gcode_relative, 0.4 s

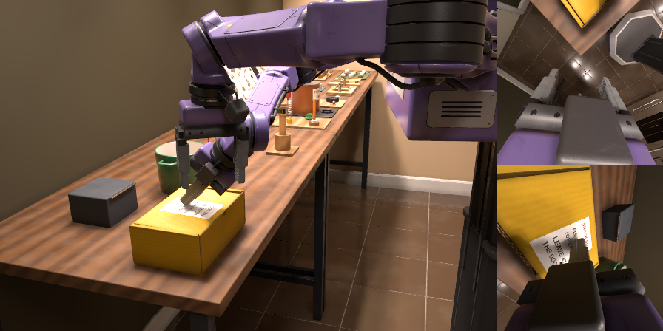R 550 97 105, 65 -15 -74, 72 -16 67, 0. L 449 300 231, 6 -4 -100, -91 -42 -4, 80. Base. Camera 277 1029 508, 14 -93 -33, -99 -14 -3

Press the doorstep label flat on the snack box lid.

T1 G91 G1 X2.4 Y-1.1 Z-4.3
